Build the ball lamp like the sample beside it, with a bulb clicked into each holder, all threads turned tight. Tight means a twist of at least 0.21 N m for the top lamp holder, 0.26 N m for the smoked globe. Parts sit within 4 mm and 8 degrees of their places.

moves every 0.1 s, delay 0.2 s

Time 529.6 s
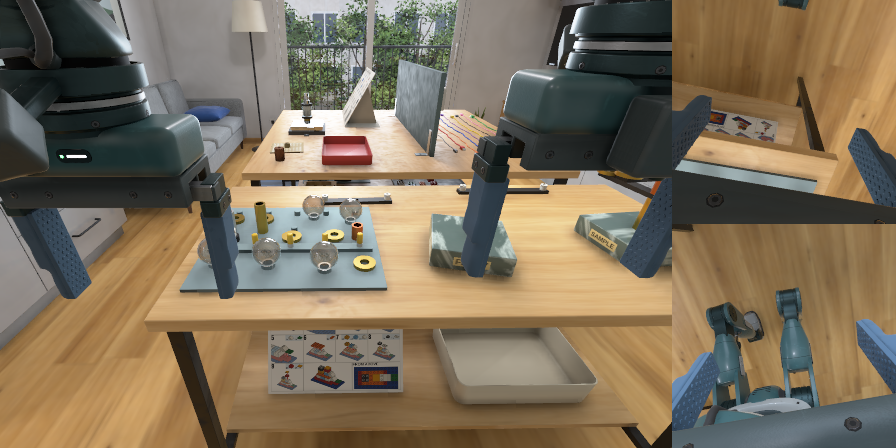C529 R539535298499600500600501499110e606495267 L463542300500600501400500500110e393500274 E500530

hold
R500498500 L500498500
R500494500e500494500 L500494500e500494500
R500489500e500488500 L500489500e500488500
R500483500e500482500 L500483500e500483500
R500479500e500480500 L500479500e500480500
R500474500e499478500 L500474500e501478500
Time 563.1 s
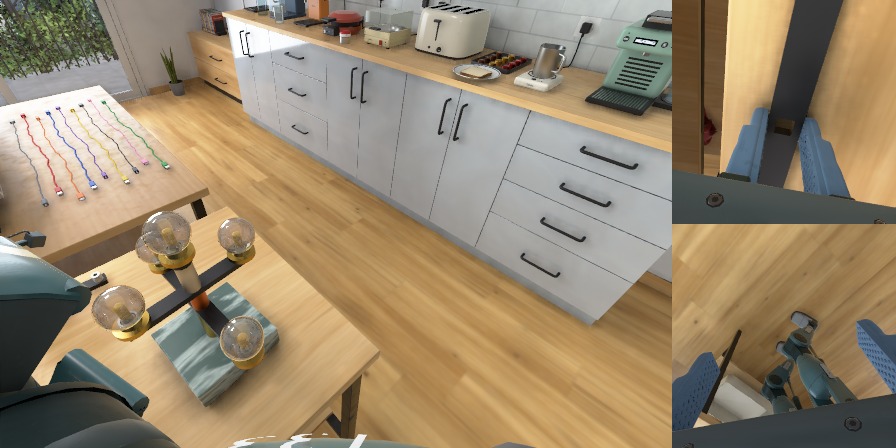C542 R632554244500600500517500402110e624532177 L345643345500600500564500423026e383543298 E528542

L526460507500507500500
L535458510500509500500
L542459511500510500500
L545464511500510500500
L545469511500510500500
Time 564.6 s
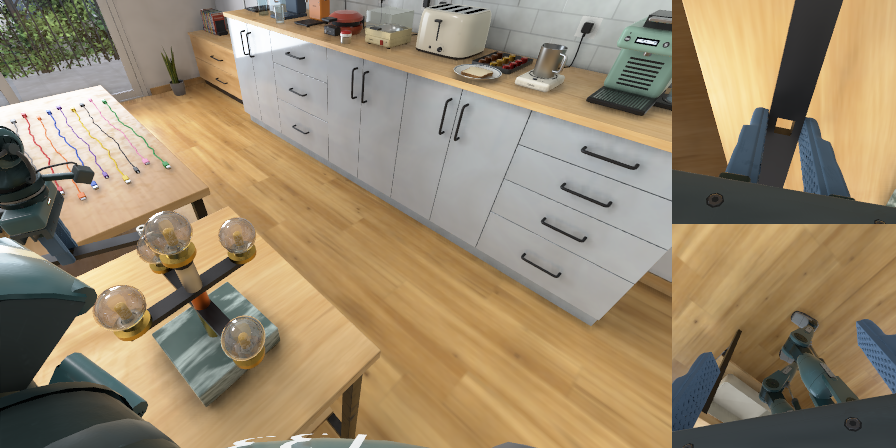C542 R632554244500600500517500402110e624532177 L378609352500600500541500409026e376536279 E528542

B487515540
B484518549
B481521557
B478524565
B476526571
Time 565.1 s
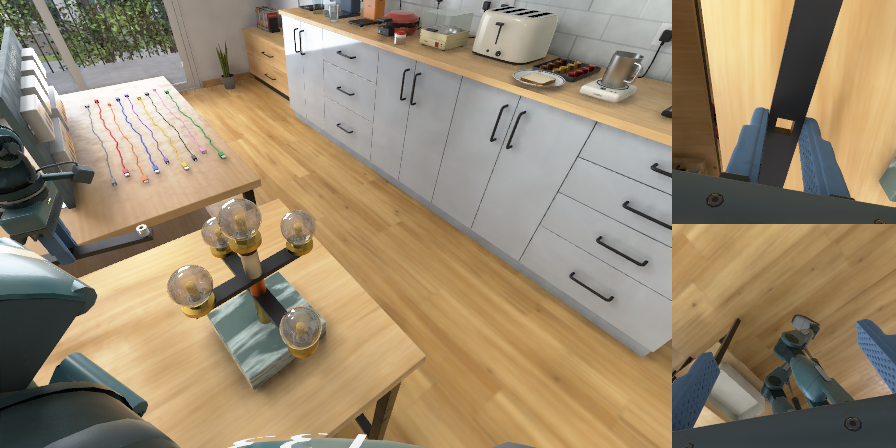C542 R632554244500600500517500402110e624532175 L378609352500600500541500409026e378536282 E528542

B475527575
B474528577
B473528579
B473528579
B473528578
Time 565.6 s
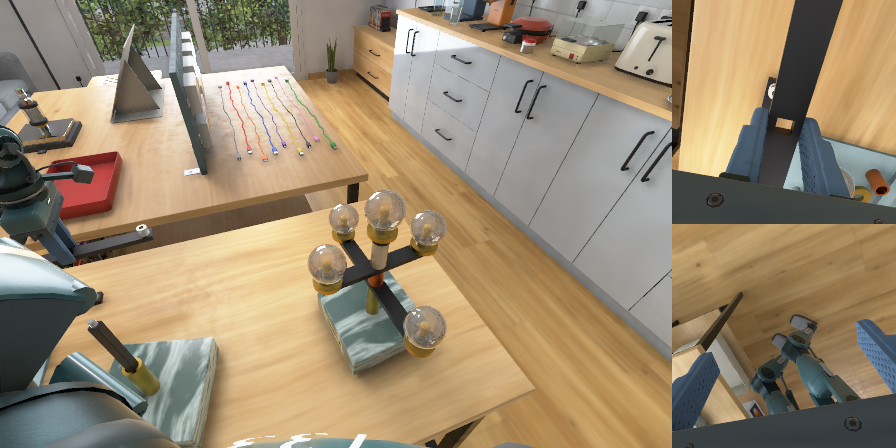C542 R632554244500600500517500402110e624532174 L378609352500600500541500409026e380536283 E528542

B475527575
B476526571
B478524565
B481521558
B484518549
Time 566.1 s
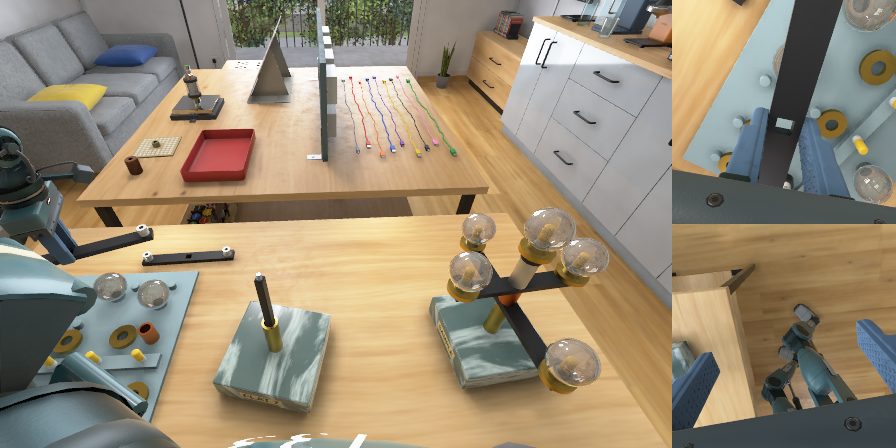C542 R632554244500600500517500402110e625532174 L378609352500600500541500409026e379536282 E528542

B487515540
L501499500 B490511531
B493508521
B497504510
hold
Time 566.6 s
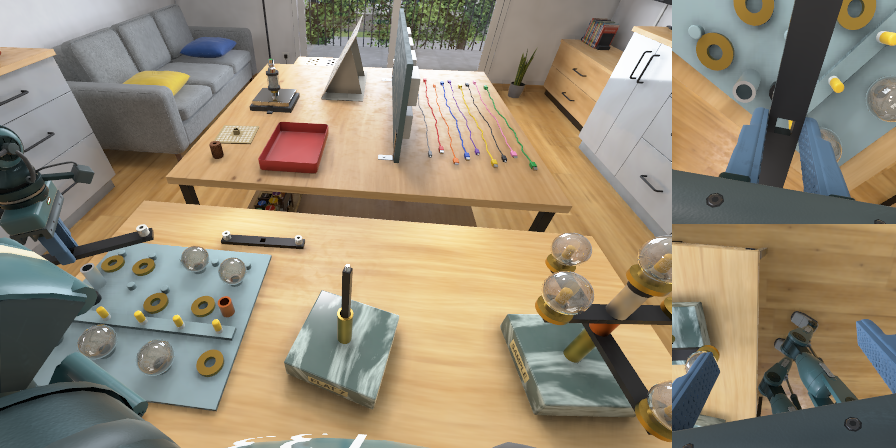C542 R632554244500600500517500402110e624532176 L378610352500600500541500409026e377536280 E528542

hold
hold
hold
hold
hold
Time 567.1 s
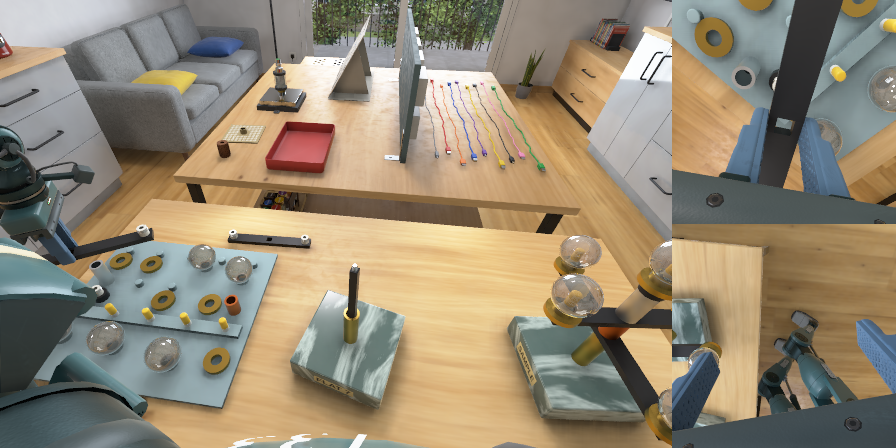C542 R632554244500600500517500402110e624532177 L378609352500600500541500409026e376536279 E528542

L514495499500502500500
L528491497500505500500
L542487495500508500500
L552484495500510500500
L558483495500510500500
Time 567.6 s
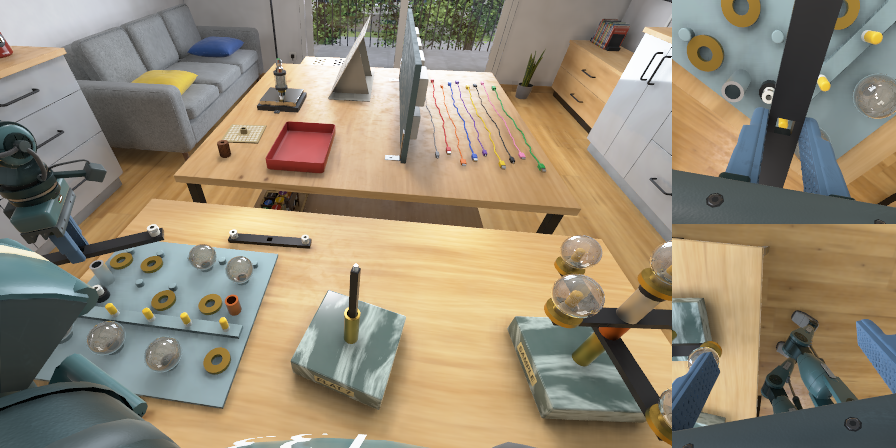C542 R632554244500600500517500402110e624532177 L386607352499600500537500407026e376536279 E528542

L560482495500511499500e503505513
L560482495499511499500
L560482496499511499500
L560482496500511500500
L560481496500511500500
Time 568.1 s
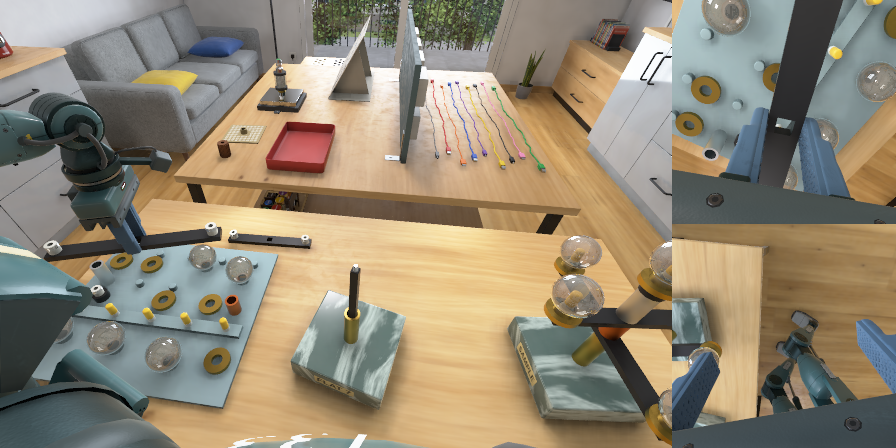C542 R632554244500600500517500402110e624532177 L418598349499600500518500402026e377537284 E528542

L560482496500511499500
L560483496500511499500
L560484495500511500500
L560484494500511500500
L560485493500511499500e537499542
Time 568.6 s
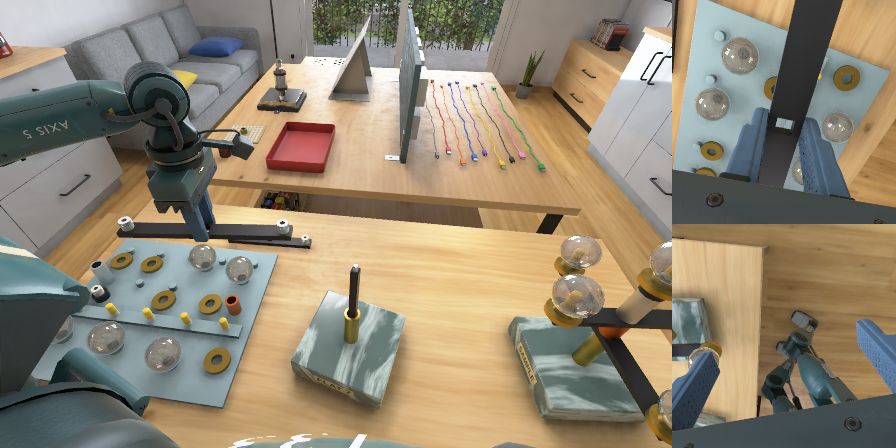C542 R632554244500600500517500402110e624532177 L450588347499600500497500400026e386539303 E528542

L561486492500511499500e542497540
L560488490500511500500e547496538
L560489488500511500500e550496532
L558490487500510499500e552496528
L555491487500510499500e550496522
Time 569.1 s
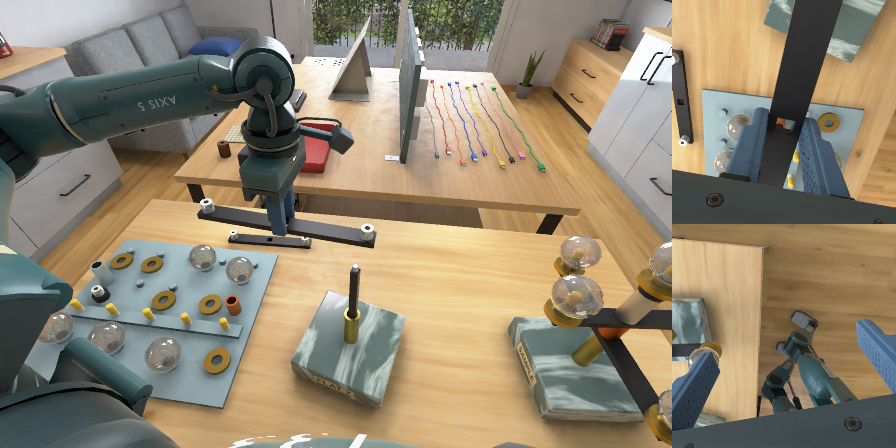C542 R632554244500600500517500402110e624533177 L483581342499600500476500403026e408539325 E528542

L546493489500508499500e544496516
L534495492500506500500e534497510
L518497496e517496504
L505499498
hold
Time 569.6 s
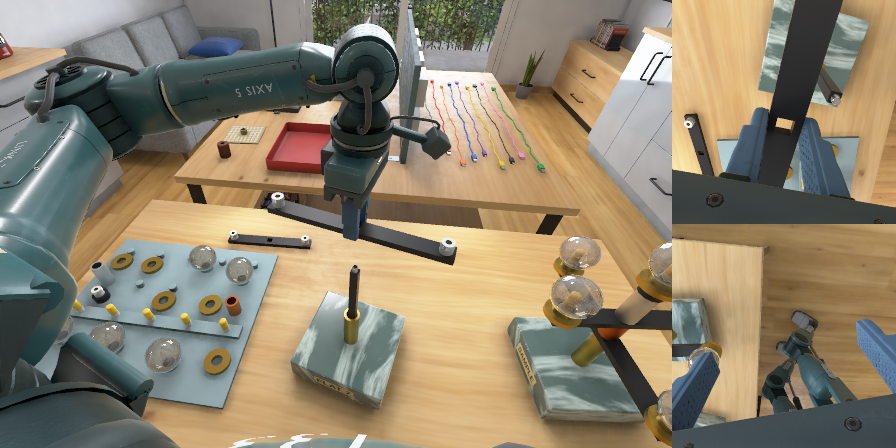C542 R632554244500600500517500402110e624532177 L508577336499600500462500407026e433536336 E528542

hold
L498501491
L497503482
L496507475
L496510474499500499500
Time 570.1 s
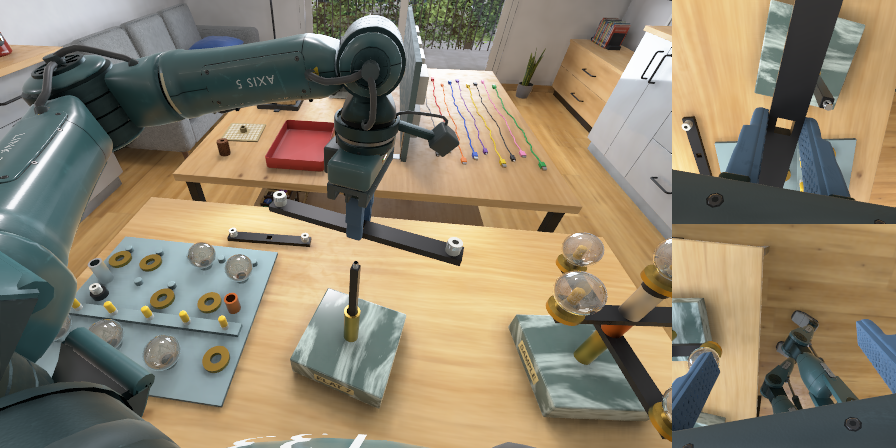C542 R632552244500600500518500402110e624532177 L508576333499600500462500407026e434534336 E528542

L498513483
L499513494
L500509499
hold
hold
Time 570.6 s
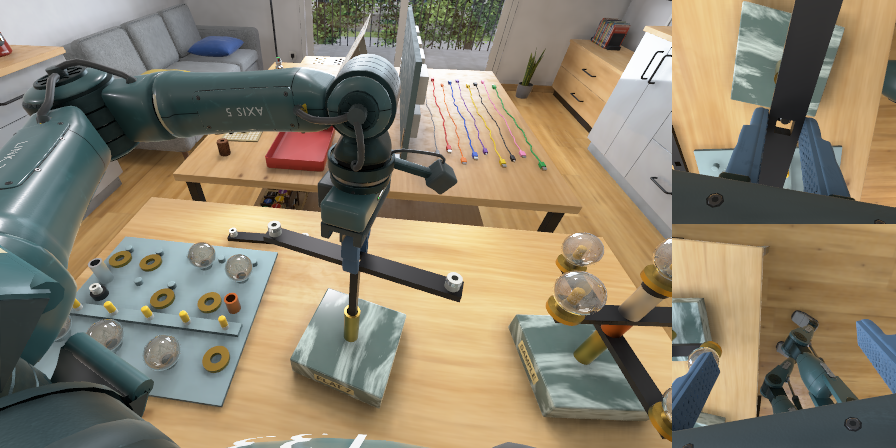C542 R632552244500600500518500402110e624532177 L506582325500600500462500407026e432537336 E528542

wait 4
L501499500
hold
hold
hold
L500500500
L500501499
L499502499
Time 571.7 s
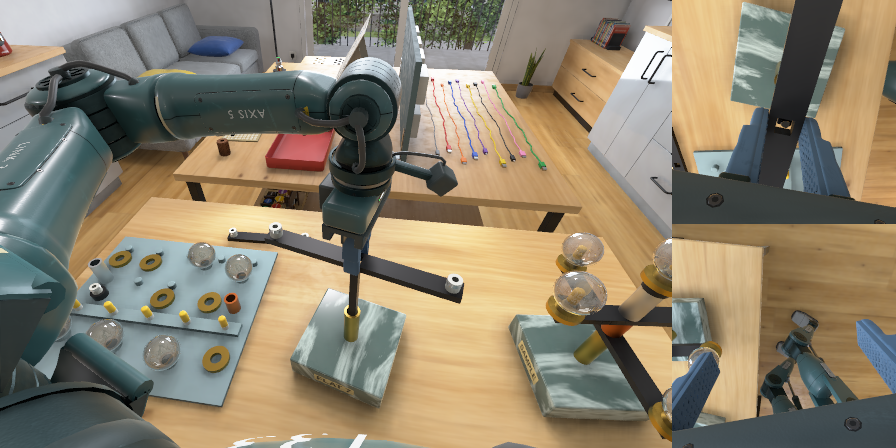C542 R632552244500600500517500402110e624532177 L507582325500600500462500407026e432537336 E528542

L499503500
L500504500
L500504500
L500502500
hold
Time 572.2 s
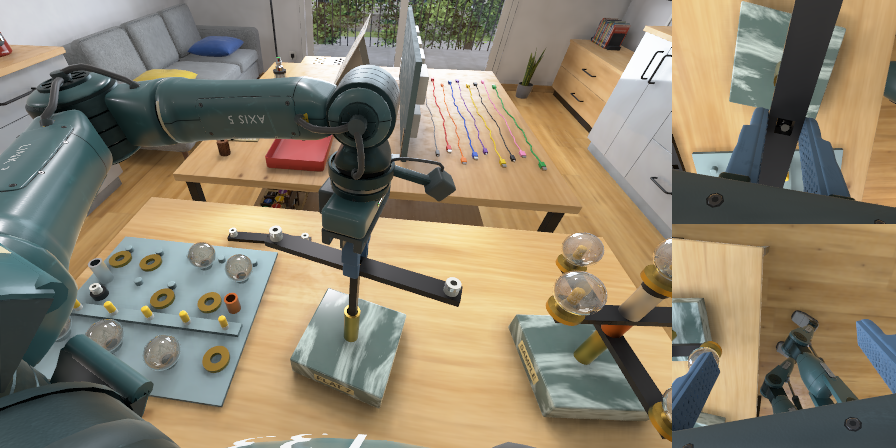C542 R632552244500600500517500402110e624532177 L507584324500600500462500407026e432538336 E528542

hold
hold
L500511499500500500508
L500521499501500501500
L500519500503500507500
L500510501505500513500
